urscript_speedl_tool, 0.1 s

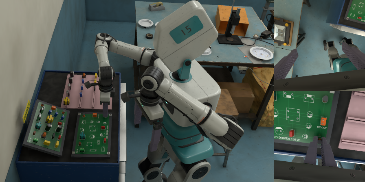R -83 1163 1175, 0 100 0, -2 0 100, 11. L 89 880 793, 0 100 0, -40 0 92, 128. Base. Camera 1202, 4 65 76, 100 -7 0

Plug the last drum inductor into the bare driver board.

speedl(in_tool([-0.001, -0.003, 0.021, 0.00, 0.00, 0.00]), a=5) # right
rq_move(254) # right
speedl(in_tool([0.000, 0.000, 0.000, 0.00, 0.00, 0.00]), a=5) # left
rq_move(0) # left
set_base([0.000, 0.000, 0.00])
